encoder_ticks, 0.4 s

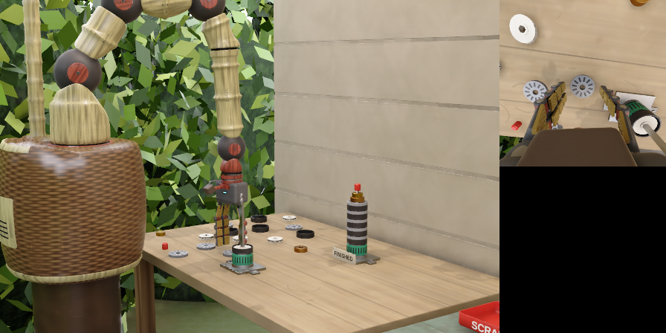R joints 20 34 45 98 -1 4 -27, 427 -142 39, -1 0 -100, 15 -99 0, 74. Torso joints 446. Base. Camera -653 -1913 581, 54 83 -15, 84 -54 -1
2272,2431,2556,3163,2033,2093,1742,74,446,0,0,2048

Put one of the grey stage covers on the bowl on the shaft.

2272,2454,2562,3147,2071,2077,1685,74,446,0,0,2048
